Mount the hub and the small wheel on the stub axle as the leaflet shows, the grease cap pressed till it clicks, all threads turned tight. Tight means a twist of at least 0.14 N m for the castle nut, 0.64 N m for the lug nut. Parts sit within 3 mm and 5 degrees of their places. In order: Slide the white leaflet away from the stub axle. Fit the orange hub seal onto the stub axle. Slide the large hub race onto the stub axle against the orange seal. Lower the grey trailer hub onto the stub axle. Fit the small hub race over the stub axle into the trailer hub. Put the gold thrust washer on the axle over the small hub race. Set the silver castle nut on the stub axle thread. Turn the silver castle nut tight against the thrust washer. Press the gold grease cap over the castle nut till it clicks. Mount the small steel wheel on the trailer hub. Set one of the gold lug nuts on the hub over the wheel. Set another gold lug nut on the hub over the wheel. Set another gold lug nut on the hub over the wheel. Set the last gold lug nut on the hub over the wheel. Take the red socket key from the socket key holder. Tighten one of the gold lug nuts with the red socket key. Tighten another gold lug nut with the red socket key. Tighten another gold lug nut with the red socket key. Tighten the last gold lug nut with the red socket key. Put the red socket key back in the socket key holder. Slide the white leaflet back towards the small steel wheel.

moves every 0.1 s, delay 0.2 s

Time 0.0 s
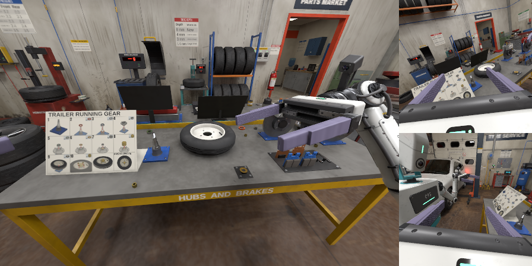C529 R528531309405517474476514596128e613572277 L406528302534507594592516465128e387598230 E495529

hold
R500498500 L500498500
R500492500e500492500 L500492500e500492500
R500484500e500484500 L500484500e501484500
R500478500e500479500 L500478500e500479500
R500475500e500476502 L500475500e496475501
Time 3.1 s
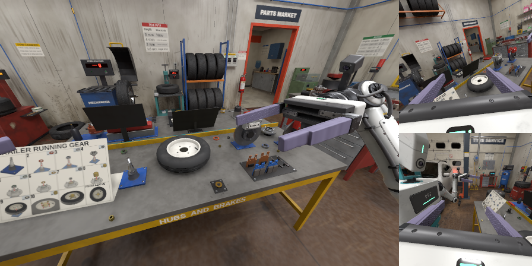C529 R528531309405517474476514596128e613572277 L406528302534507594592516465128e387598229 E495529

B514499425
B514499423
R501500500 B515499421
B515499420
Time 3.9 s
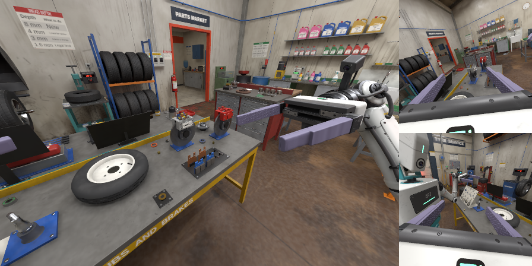C529 R528531309405517474476514596128e613572277 L406528303534507594592516465128e387598229 E495529

B513499427
B513499431
B512499436
B511499442
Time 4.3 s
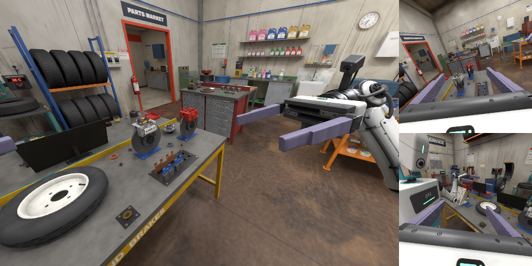C529 R528531309405517474476514596128e615572275 L406528303534507594592516465128e388598233 E495529

B510500448
L499499499 B508500455
R499500500 L499500499 B507500462
B506500470
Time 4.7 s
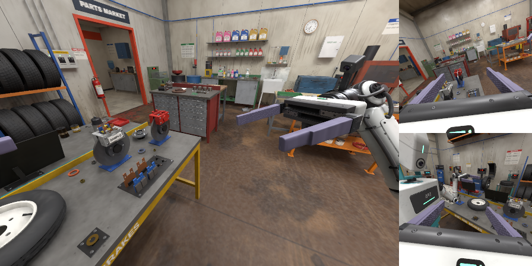C529 R528531309405517474476514596128e613572277 L406528303534507594592516465128e387598229 E495529

R499500500 L500500499 B504500478
B502500486
L499500499 B501500494
R499499500 L499500499 B504500499
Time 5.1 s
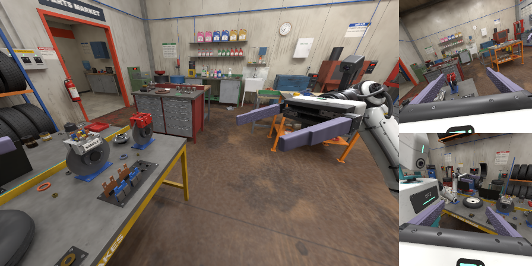C529 R528531309405517474476514596128e613572277 L406528302534507594592516465128e387598230 E495529

B512500500
B522500500
B531500500
B539500500
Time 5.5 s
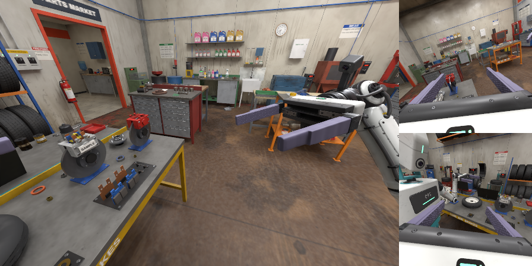C529 R528531309405517474476513596128e613572280 L406528302534507594592516465128e387598232 E495529

B546500500
B552500500
R500501501 B558500500
B562500501
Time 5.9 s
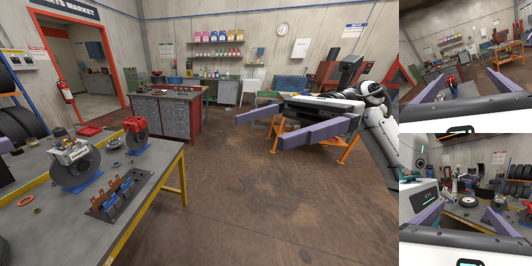C529 R528531309405517474476514596128e613572278 L406528302534507594592516465128e387598230 E495529

B565500501
B567500500
B568500500
B567500500
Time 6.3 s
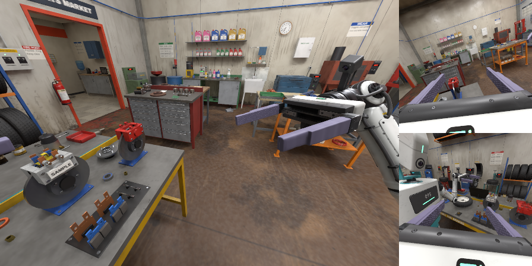C529 R528531309405517474476514596128e613572277 L406528302534507594592516465128e387598229 E495529

B565500500
B562500500
B558500501
B553500501
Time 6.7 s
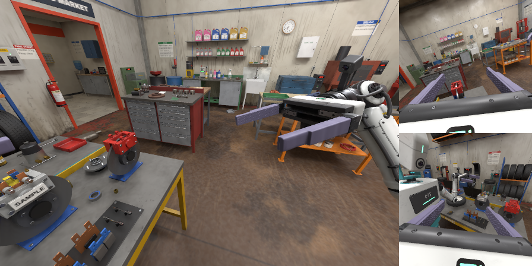C529 R528531309405517474476514596128e613572281 L406528302534507594592516465128e387598233 E495529

B546500500
B539500500
B531500500
B522500500
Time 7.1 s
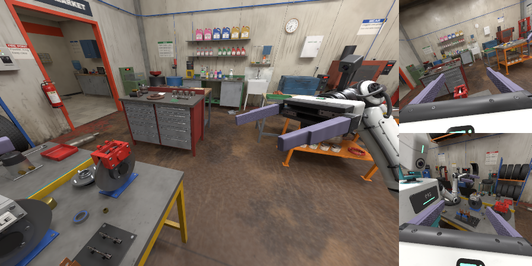C529 R528531309405517474476514596128e613572279 L406528302534507594592516465128e387598231 E495529

B513500500
B505500501
B502500505
B502500512
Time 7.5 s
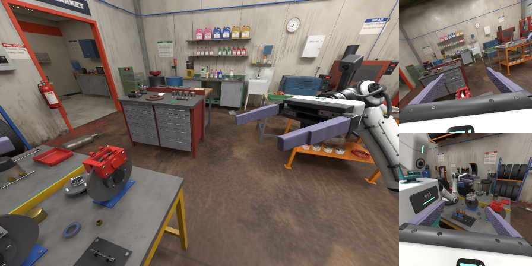C529 R528531309405517474476514596128e613572277 L406528302534507594592516465128e387598229 E495529

B505500521
B507500529
R499500501 L499500500 B509500537
B511500544
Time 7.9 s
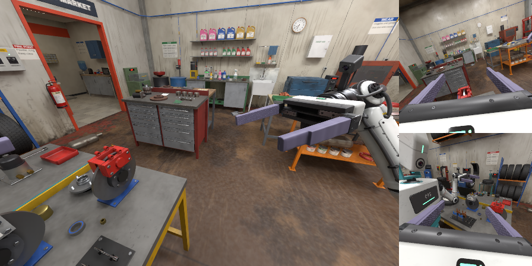C529 R528531309405517474476514596128e613572277 L406528302534507594592516465128e387598230 E495529

L499500500 B512501551
B513501557
B515501563
L499500499 B516501568
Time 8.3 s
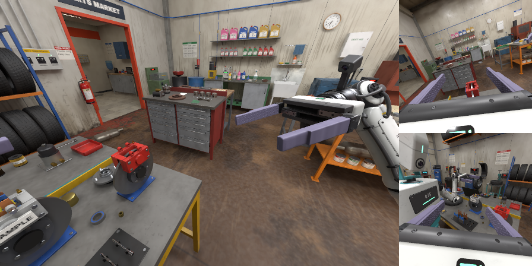C529 R528531309405517474476514596128e613572277 L405528302534507594592516465128e387598229 E495529

B516501572
R499500500 B517501576
B518501578
B518501580
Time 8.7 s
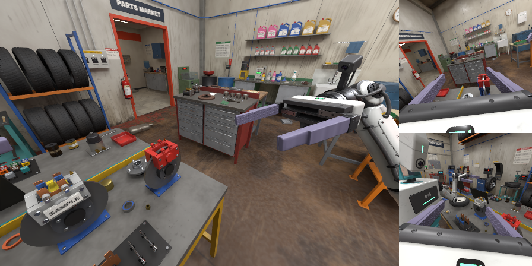C529 R528531309405517474476514596128e610572282 L405528302534507594592516465128e387598227 E495529

B519501581
B519502581
R499500500500500500500 B518502580
B518501578
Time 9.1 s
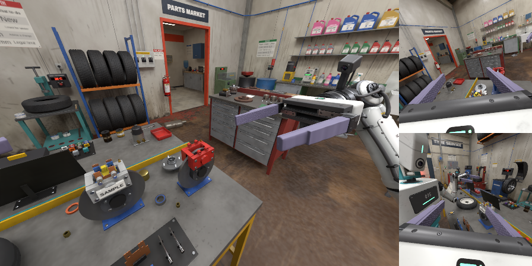C529 R528531309405517474476514596128e610572282 L405528302534507594592516465128e387598227 E495529

B517501575
R501500500 B516501572
B516501568
B515501563
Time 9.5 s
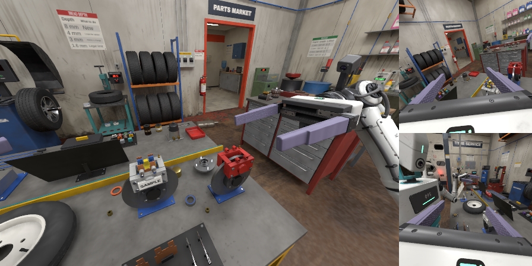C529 R527531309405517474476514596128e612572278 L405528302534507594592516465128e387598229 E495529

R501500500 B513501558
B511501551
B510500544
L501500501 B509500537
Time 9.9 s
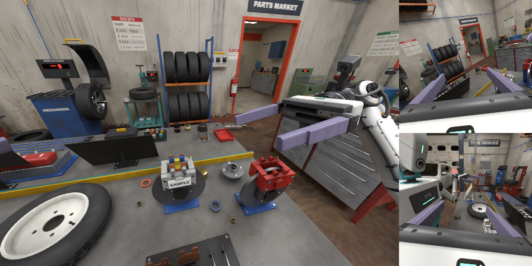C529 R528531309405517474476514596128e611572280 L405528302534507594592516465128e387598228 E495529

B507500530
R501500500 B505500522
B503500513
L501499500
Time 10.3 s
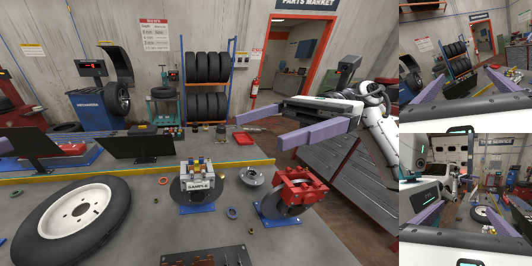C529 R528531309405517474476514596128e613572277 L405528302534507594592516465128e387598229 E495529

R501500500
hold
hold
hold
